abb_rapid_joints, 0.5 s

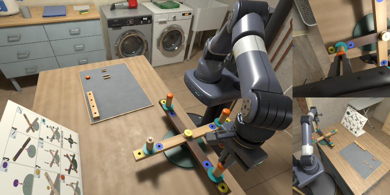R joints -57 55 43 -1 83 54, 394 508 182, 0 -2 -100, 5 -100 2, 10. Torso joints 533. Base. Camera 696 637 636, -26 -69 -67, -94 34 2
MoveAbsJ [-56.8,55.0,42.8,-0.5,83.2,53.8], vmax, fine, tool0;
g_MoveTo 9.5;
Set_torso [533.0];
Set_base [0.0,0.0,0.0];

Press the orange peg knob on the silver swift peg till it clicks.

MoveAbsJ [-57.7,58.0,39.7,-2.1,85.3,54.9], vmax, fine, tool0;
g_MoveTo 9.8;
